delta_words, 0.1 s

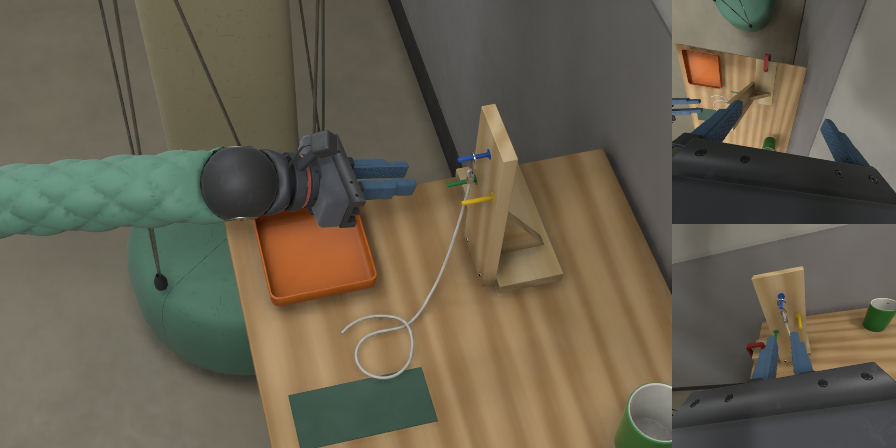R 61 1092 832, 91 32 27, 30 -5 -95, 19. L 288 890 1001, 0 100 0, 99 0 16, 110. Camera 1324, -1 82 57, 100 2 0

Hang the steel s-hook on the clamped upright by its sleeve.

R right 10 down 11 away 3 tipaway 3 cw 4 tipright 2 L right 0
